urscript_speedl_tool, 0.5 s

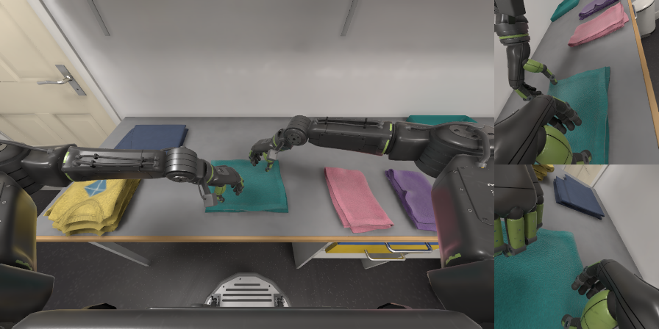R 54 479 413, 3 100 -3, -79 5 61, 40, tips 15 20 124, 21 74 125, 4 75 126, -12 74 122, -28 76 109. L -58 478 284, -3 100 -3, -83 -4 -56, 39, tips 15 -20 124, 21 -74 125, 4 -74 125, -13 -75 121, -28 -77 109. Base. Head 0 49. Camera 1355, 0 75 66, 100 0 0

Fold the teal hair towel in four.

speedl(in_tool([-0.024, 0.148, 0.042, -0.06, -0.02, -0.69]), a=5) # right
rq_move(150) # right
set_thumb([0.000, 0.000, 0.000]) # right
set_index([0.000, 0.000, 0.000]) # right
set_middle([0.000, 0.000, 0.000]) # right
set_ring([0.000, 0.000, 0.000]) # right
set_little([0.000, 0.000, 0.000]) # right
speedl(in_tool([0.045, -0.077, 0.046, 0.07, -0.03, 0.61]), a=5) # left
rq_move(150) # left
set_thumb([0.000, 0.000, 0.000]) # left
set_index([0.000, 0.000, 0.000]) # left
set_middle([0.000, 0.000, 0.000]) # left
set_ring([0.000, 0.000, 0.000]) # left
set_little([0.000, 0.000, 0.000]) # left
set_base([0.000, 0.000, 0.000])
set_head([0.00, 0.00])
